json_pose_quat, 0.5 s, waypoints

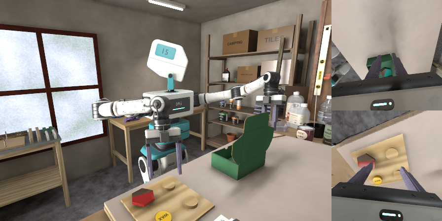R 524 -370 129, 20 -8 -98, 41 91 0, 98. L 610 221 203, 13 -21 -97, 99 -2 14, 38. Base. Camera 1022 -702 502, -80 55 -22, 57 82 -3
{"right": {"position": [0.524, -0.370, 0.129], "rotation": [0.105, 0.206, 0.973, -0.020], "gripper": 0.098}, "left": {"position": [0.610, 0.221, 0.203], "rotation": [0.122, 0.715, 0.688, -0.024], "gripper": 0.038}, "base": [0.000, 0.000, 0.000]}

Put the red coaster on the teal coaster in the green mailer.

{"right": {"position": [0.511, -0.466, 0.117], "rotation": [0.103, 0.200, 0.974, -0.019]}, "left": {"position": [0.609, 0.222, 0.202], "rotation": [0.122, 0.716, 0.687, -0.024]}, "base": [0.000, 0.000, -0.001]}
